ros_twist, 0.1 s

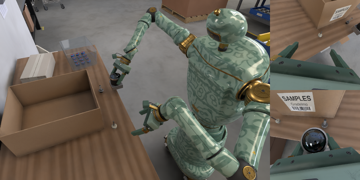R 556 -330 92, 62 21 -76, 34 -94 1, 66. L 563 67 146, 53 -45 -72, -64 -77 0, 110. Camera 752 497 779, -27 -68 -68, -93 38 0

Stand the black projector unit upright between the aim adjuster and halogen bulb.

right_twist: {linear: {x: 0.123, y: 0.201, z: 0.003}, angular: {x: 0.00, y: 0.00, z: 0.00}}
right_gripper: {position: 0.052}
left_twist: {linear: {x: 0.000, y: 0.001, z: 0.000}, angular: {x: 0.00, y: 0.00, z: 0.00}}
left_gripper: {position: 0.110}
